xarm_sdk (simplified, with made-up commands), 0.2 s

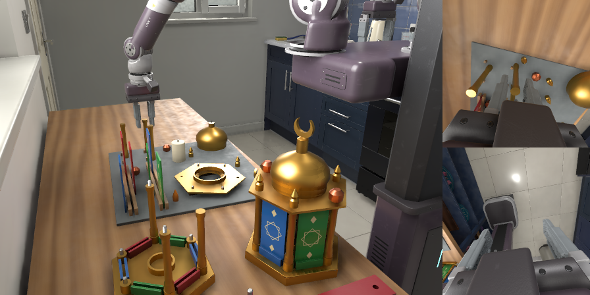R 331 -247 328, 0 0 -100, 0 -100 0, 94. L 455 504 107, 0 0 -100, -1 -100 0, 30. Base. Camera -602 691 464, 85 -36 -39, -39 -92 0
right.set_servo_cartesian([330.8, -247.5, 327.9, 180.0, 0.1, 0.0])
right.set_gripper_position(850)
left.set_servo_cartesian([455.3, 503.8, 106.7, -180.0, -0.1, -0.7])
left.set_gripper_position(274)
base.move(0.0, 0.0, 0.0)

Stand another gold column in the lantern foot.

right.set_servo_cartesian([330.6, -247.6, 327.9, 180.0, 0.0, 0.0])
left.set_servo_cartesian([454.9, 503.8, 105.0, -179.9, -0.2, -0.7])
base.move(0.0, -0.1, 0.0)
